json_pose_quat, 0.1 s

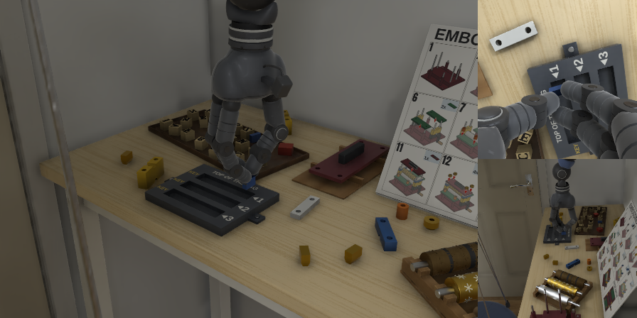R 553 -156 62, -2 3 -100, -74 68 4, 0, tips 0 -9 176, 15 13 179, -15 5 176. Base. Camera -155 -378 423, 86 28 -43, 31 -95 -2
{"arm": {"position": [0.553, -0.156, 0.062], "rotation": [0.001, 0.402, -0.915, -0.019], "gripper": 0.000, "thumb": [0.000, -0.009, 0.176], "index": [0.015, 0.013, 0.179], "middle": [-0.015, 0.005, 0.176]}, "base": [0.000, 0.000, 0.000]}

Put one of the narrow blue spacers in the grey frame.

{"arm": {"position": [0.553, -0.156, 0.055], "rotation": [-0.001, 0.397, -0.918, -0.021], "thumb": [0.000, -0.001, 0.172], "index": [0.015, 0.004, 0.175], "middle": [-0.015, 0.003, 0.175]}}
